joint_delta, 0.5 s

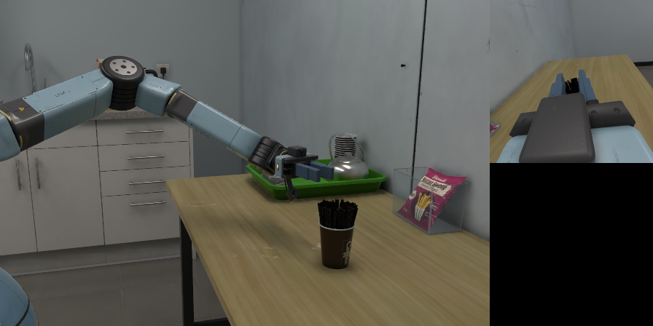R joints -89 72 -60 86 -48 50 127, 777 500 947, 87 -50 0, -50 -87 0, 29. Camera 1141 -512 1217, -48 85 -22, 87 49 0

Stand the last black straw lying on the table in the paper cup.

R463461492509504530469565
